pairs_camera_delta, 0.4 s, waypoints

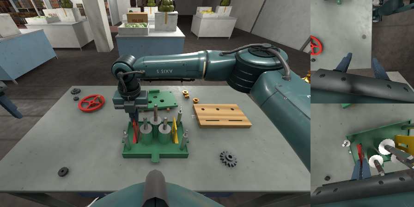R -80 59 466, 1 75 66, 100 -1 0, 4. L -381 51 292, -1 76 65, -27 63 -73, 60. Base. Head 0 41. Camera 1307, 0 -75 -66

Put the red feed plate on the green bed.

R: position x=+0 y=+8 z=+7 rotation rx=+0.0 ry=-0.3 rz=-0.2 grip=-4 | L: position x=+0 y=+0 z=+0 | base forward=+0 left=+0 turn_left=+0.0 | head pan=+0.2 tilt=+0.0
